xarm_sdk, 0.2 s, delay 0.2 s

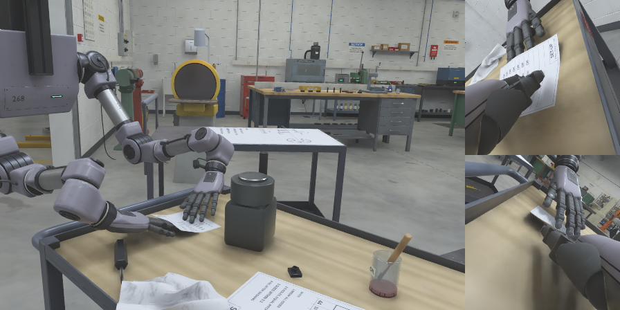R 598 -62 808, 5 22 -97, 22 95 22, 29, tips 55 104 74, 30 141 100, 5 154 102, -20 145 97, -44 120 88. L 606 187 817, 13 -8 -99, -27 96 -11, 30, tips 55 -104 74, 30 -143 97, 5 -154 101, -20 -145 97, -44 -122 85. Base. Camera 1282 -643 1267, -56 80 -23, 81 58 3
right.set_servo_cartesian([598.1, -61.7, 808.0, 167.0, -0.1, 167.1])
right.set_gripper_position(252)
right.move_thumb(55.1, 103.9, 74.3)
right.move_index(30.0, 141.2, 99.7)
right.move_middle(5.0, 153.5, 102.2)
right.move_ring(-20.1, 144.5, 97.3)
right.move_little(-43.8, 120.0, 88.2)
left.set_servo_cartesian([606.1, 186.9, 817.0, -173.8, 5.9, -163.8])
left.set_gripper_position(263)
left.move_thumb(55.3, -104.1, 74.4)
left.move_index(30.3, -143.4, 96.5)
left.move_middle(5.0, -154.3, 100.5)
left.move_ring(-20.1, -144.9, 97.0)
left.move_little(-44.3, -122.4, 85.2)
base.move(0.0, 0.0, 0.0)

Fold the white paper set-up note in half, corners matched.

right.set_servo_cartesian([598.1, -61.6, 808.0, 167.0, -0.1, 167.1])
right.set_gripper_position(253)
right.move_index(30.1, 143.7, 96.2)
right.move_middle(5.0, 153.4, 102.4)
right.move_ring(-19.9, 144.6, 97.2)
right.move_little(-44.4, 122.2, 85.2)
left.set_servo_cartesian([605.6, 186.7, 812.7, -173.9, 5.9, -163.8])
left.set_gripper_position(258)
left.move_thumb(56.0, -104.2, 74.4)
left.move_index(30.4, -142.3, 97.4)
left.move_middle(5.0, -153.2, 102.5)
left.move_ring(-19.9, -145.7, 96.3)
left.move_little(-44.8, -122.4, 85.1)
base.move(0.0, 0.1, 0.0)
